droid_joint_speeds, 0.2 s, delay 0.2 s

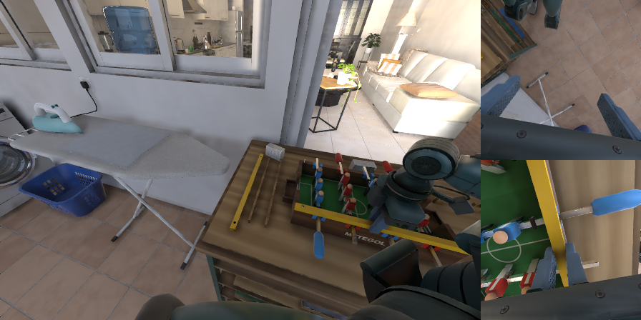R joints 104 120 -104 137 84 -94 -32, 210 -435 88, 0 0 -100, -76 65 0, 15. L joints 3 135 40 116 149 -97 46, 266 232 394, 0 0 -100, 0 100 0, 110. Torso joints 402. Base. Head -22 38. Camera 109 -32 483, 73 -30 -61, -37 -93 0

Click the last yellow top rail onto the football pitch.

[0.00, -0.01, 0.01, 0.00, 0.01, -0.01, 0.01, 0.60, 0.00, 0.00, 0.00, 0.00, 0.00, 0.00, 0.00, 0.00, 0.000, 0.000, 0.000, 0.00, 0.00, 0.00]
